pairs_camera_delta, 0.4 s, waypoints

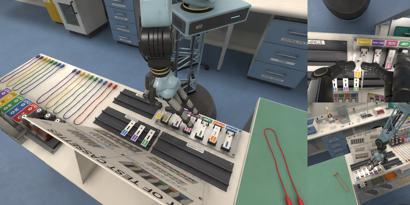R 39 25 661, 10 68 73, 86 30 -40, 12, tips 0 -20 158, 30 114 166, 0 15 160, -30 116 164. Camera 565, -5 -65 -75

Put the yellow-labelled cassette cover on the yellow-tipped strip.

position x=+25 y=+1 z=+8 rotation rx=+0.1 ry=+0.2 rz=-0.4 grip=-4 thumb thumb_x=+0 thumb_y=+2 thumb_z=-1 index index_x=+0 index_y=+6 index_z=-5 middle middle_x=+0 middle_y=-2 middle_z=-1 ring ring_x=+0 ring_y=+0 ring_z=+0
